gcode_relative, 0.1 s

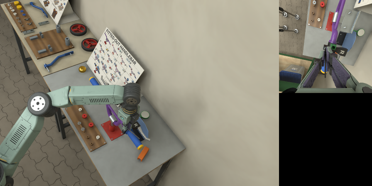R 802 -55 259, 0 0 -100, 97 24 0, 4. Base. Camera 404 -501 1263, 44 45 -78, 82 -56 14

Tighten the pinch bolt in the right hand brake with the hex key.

G91 G1 X-0.3 Y0.0 Z-0.3 A0.0 B0.0 C0.0 S0.0
